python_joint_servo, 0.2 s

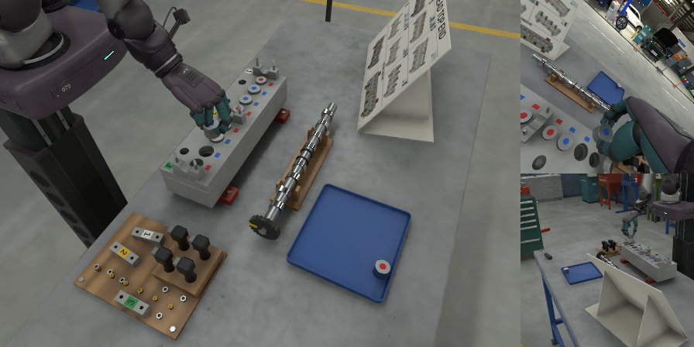R joints -20 27 -5 141 16 -25 -1, 397 75 1054, 1 0 -100, 100 1 1, 26, tips 15 25 124, 24 65 126, 7 67 125, -11 43 56, -22 42 51. Torso joints 876. Base. Camera 764 -381 1568, -32 56 -76, 89 45 -5
arm.servo_j([-0.342, 0.472, -0.091, 2.468, 0.276, -0.444, -0.020])
arm.gripper.move(0.026)
arm.move_thumb(0.015, 0.025, 0.124)
arm.move_index(0.024, 0.065, 0.126)
arm.move_middle(0.007, 0.067, 0.125)
arm.move_ring(-0.011, 0.043, 0.056)
arm.move_little(-0.022, 0.042, 0.051)
torso.move(0.876)
base.move(0.000, 0.000, 0.000)

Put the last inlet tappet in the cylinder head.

arm.servo_j([-0.324, 0.657, -0.037, 2.514, 0.248, -0.670, 0.059])
arm.gripper.move(0.011)
arm.move_thumb(0.017, 0.043, 0.119)
arm.move_index(0.022, 0.056, 0.123)
arm.move_middle(0.006, 0.059, 0.122)
arm.move_little(-0.021, 0.041, 0.051)
